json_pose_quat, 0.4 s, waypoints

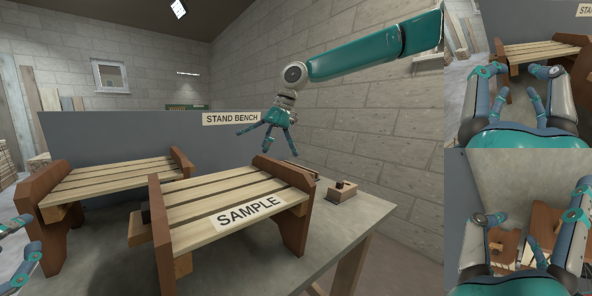R 452 -440 206, 23 21 -95, -66 75 1, 50, tips 0 -31 123, 96 0 109, 0 32 123, -96 0 109. L 452 91 159, 91 -40 -3, -28 -68 68, 48, tips 0 31 123, 31 0 123, 0 -31 124, -31 0 123. Base. Head -35 15. Camera 153 -54 328, 79 -56 -26, -58 -81 0
{"right": {"position": [0.452, -0.440, 0.206], "rotation": [0.144, -0.351, 0.924, 0.058], "gripper": 0.050, "thumb": [0.000, -0.031, 0.123], "index": [0.096, 0.000, 0.109], "middle": [0.000, 0.032, 0.123], "ring": [-0.096, 0.000, 0.109]}, "left": {"position": [0.452, 0.091, 0.159], "rotation": [0.382, 0.707, 0.118, 0.583], "gripper": 0.048, "thumb": [0.000, 0.031, 0.123], "index": [0.031, 0.000, 0.123], "middle": [0.000, -0.031, 0.124], "ring": [-0.031, 0.000, 0.123]}, "base": [0.000, 0.000, 0.000], "head": [-0.619, 0.263]}

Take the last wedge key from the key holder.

{"right": {"position": [0.375, -0.564, 0.165], "rotation": [0.150, -0.149, 0.977, 0.025], "thumb": [0.000, -0.032, 0.122], "ring": [-0.097, 0.000, 0.108]}, "left": {"position": [0.453, 0.092, 0.159]}}
